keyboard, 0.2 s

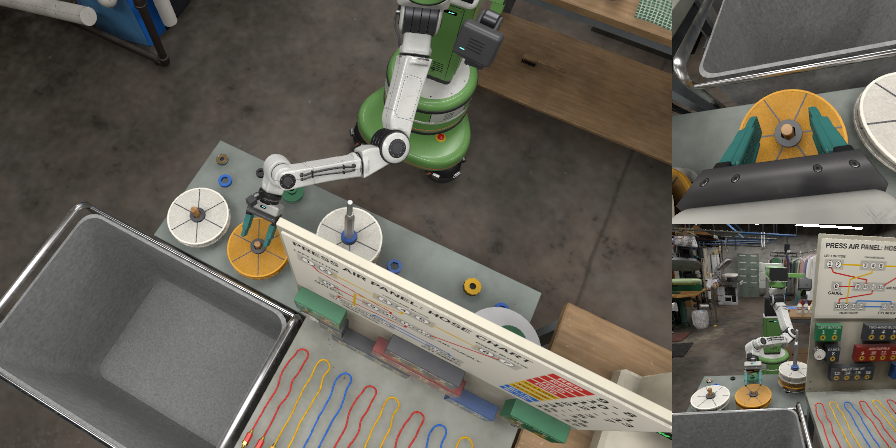R -262 1423 525, -35 61 -71, -90 0 44, 67. Base. Camera 1548, -1 93 37, 100 1 0

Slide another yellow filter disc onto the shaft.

> a1 f6 s2
